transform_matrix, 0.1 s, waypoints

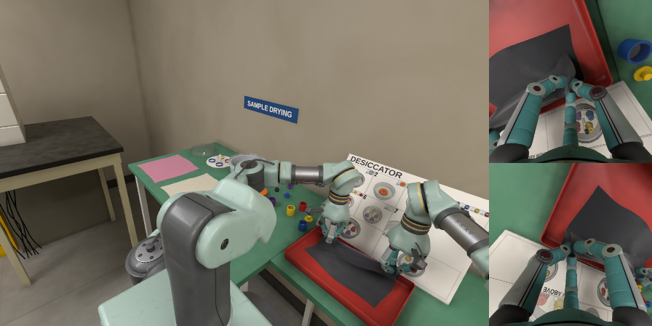R 582 -79 73, 0 0 -100, -1 100 0, 4, tips 0 -2 147, 12 8 142, -11 9 148. L 581 123 46, 0 0 -100, 0 100 0, 4, tips 0 5 148, 11 -6 148, -11 -6 147. Base. Camera -53 -150 616, 60 67 -44, 76 -65 3
right matrix: -1.000 -0.006 0.000 0.582 -0.006 1.000 0.001 -0.079 0.000 0.001 -1.000 0.073; gripper: 0.004; thumb: 0.000 -0.002 0.147; index: 0.012 0.008 0.142; middle: -0.011 0.009 0.148
left matrix: -1.000 0.004 -0.004 0.581 0.004 1.000 0.000 0.123 0.004 0.000 -1.000 0.046; gripper: 0.004; thumb: 0.000 0.005 0.148; index: 0.011 -0.006 0.148; middle: -0.011 -0.006 0.147
base: 0.000 0.000 0.000

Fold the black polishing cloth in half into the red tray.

right matrix: -1.000 -0.005 0.000 0.573 -0.005 1.000 0.004 -0.079 0.000 0.004 -1.000 0.084; gripper: 0.005; thumb: 0.000 0.012 0.139; index: 0.010 0.006 0.141; middle: 0.007 -0.004 0.138
left matrix: -1.000 -0.002 0.003 0.572 -0.002 1.000 0.004 0.122 -0.003 0.004 -1.000 0.056; gripper: 0.000; thumb: 0.000 -0.011 0.140; index: -0.005 0.003 0.138; middle: 0.005 0.003 0.138
